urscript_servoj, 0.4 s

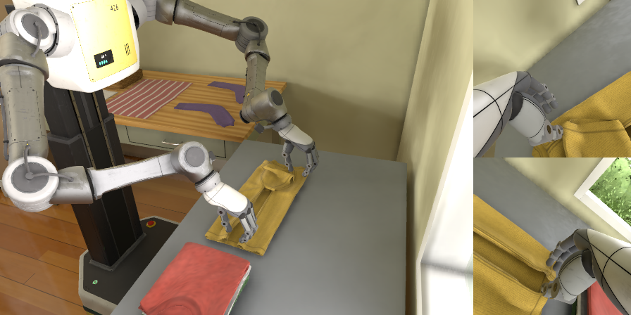R joints 30 43 -55 104 16 -66 64, 632 -216 47, -1 0 -100, 100 1 -1, 31, tips 15 27 134, 25 74 135, 6 74 136, -11 75 131. L joints 63 37 -93 90 28 -57 94, 698 95 56, -2 0 -100, -100 0 2, 31, tips 15 -27 134, 25 -74 136, 6 -74 135, -11 -75 132. Torso joints 802. Base. Camera 964 -834 700, -39 76 -53, 90 43 -5
servoj([0.5213, 0.7493, -0.9566, 1.8086, 0.2835, -1.1604, 1.1219]) # right
rq_move(179) # right
set_thumb([0.015, 0.027, 0.134]) # right
set_index([0.025, 0.074, 0.135]) # right
set_middle([0.006, 0.074, 0.136]) # right
set_ring([-0.011, 0.075, 0.131]) # right
servoj([1.1009, 0.6431, -1.6210, 1.5767, 0.4805, -1.0032, 1.6344]) # left
rq_move(179) # left
set_thumb([0.015, -0.027, 0.134]) # left
set_index([0.025, -0.074, 0.136]) # left
set_middle([0.006, -0.074, 0.135]) # left
set_ring([-0.011, -0.075, 0.132]) # left
set_torso([0.802])
set_base([0.000, 0.000, 0.0000])

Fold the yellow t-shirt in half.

servoj([0.5571, 0.7883, -0.9495, 1.8679, 0.3208, -1.1891, 1.1194]) # right
rq_move(177) # right
set_thumb([0.015, 0.028, 0.134]) # right
set_index([0.025, 0.075, 0.135]) # right
servoj([1.1414, 0.6735, -1.6033, 1.6407, 0.5068, -1.0396, 1.6131]) # left
rq_move(177) # left
